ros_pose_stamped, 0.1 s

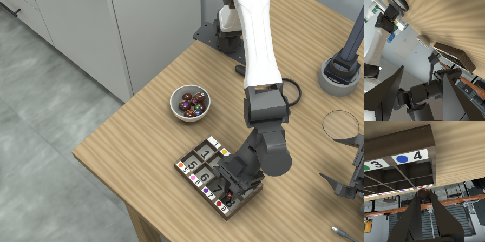R 440 -35 58, 66 -14 -73, 20 98 0, 21. L 274 103 117, 3 -96 -27, 86 16 -48, 75. Camera 819 168 1093, -38 -34 -86, -60 80 -4
right_pose: {position: {x: 0.4404, y: -0.0352, z: 0.0578}, orientation: {x: 0.093, y: 0.927, z: -0.039, w: 0.362}}
right_gripper: {position: 0.0207}
left_pose: {position: {x: 0.2736, y: 0.1033, z: 0.1172}, orientation: {x: 0.389, y: 0.697, z: -0.517, w: 0.309}}
left_gripper: {position: 0.0750}

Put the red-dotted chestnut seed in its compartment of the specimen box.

right_pose: {position: {x: 0.4414, y: -0.0343, z: 0.0514}, orientation: {x: 0.093, y: 0.927, z: -0.038, w: 0.362}}
right_gripper: {position: 0.0185}
left_pose: {position: {x: 0.2736, y: 0.1033, z: 0.1171}, orientation: {x: 0.389, y: 0.697, z: -0.517, w: 0.309}}
